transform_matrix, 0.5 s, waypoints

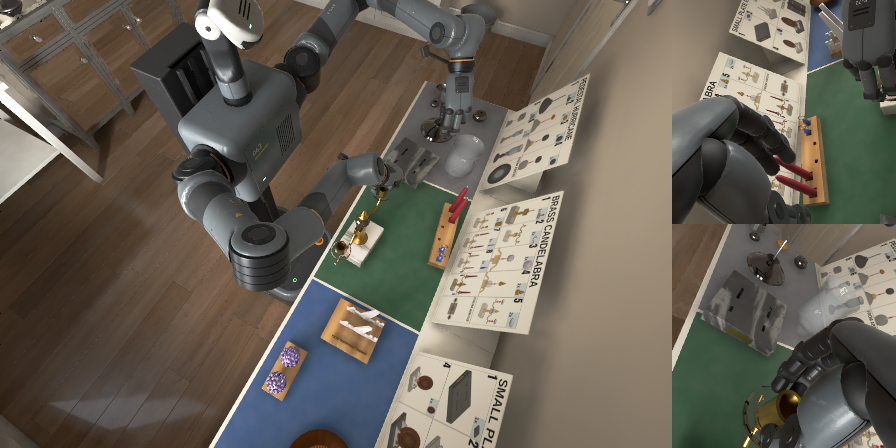R 412 106 187, 1 -3 -100, 36 93 -2, 30, tips 17 24 123, 25 68 124, 6 73 125, -13 42 59. L 500 298 323, 3 5 -100, -50 86 3, 39, tips 17 -19 124, 26 -74 125, 6 -75 125, -13 -40 66. Base. Camera 539 -427 996, -21 40 -89, 88 47 0
right matrix: -0.933 0.360 0.007 0.412 0.360 0.933 -0.029 0.106 -0.017 -0.024 -1.000 0.187; gripper: 0.030; thumb: 0.017 0.024 0.123; index: 0.025 0.068 0.124; middle: 0.006 0.073 0.125; ring: -0.013 0.042 0.059
left matrix: -0.864 -0.502 0.029 0.500 -0.500 0.865 0.047 0.298 -0.049 0.026 -0.998 0.323; gripper: 0.039; thumb: 0.017 -0.019 0.124; index: 0.026 -0.074 0.125; middle: 0.006 -0.075 0.125; ring: -0.013 -0.040 0.066
base: 0.000 0.000 0.000

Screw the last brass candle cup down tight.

right matrix: -0.932 0.361 0.008 0.414 0.361 0.932 -0.031 0.105 -0.019 -0.026 -0.999 0.187; gripper: 0.022; thumb: 0.017 0.028 0.123; index: 0.026 0.065 0.125; middle: 0.006 0.065 0.125; ring: -0.013 0.040 0.067
left matrix: -0.865 -0.502 0.029 0.500 -0.500 0.865 0.048 0.297 -0.049 0.027 -0.998 0.323; middle: 0.006 -0.074 0.125
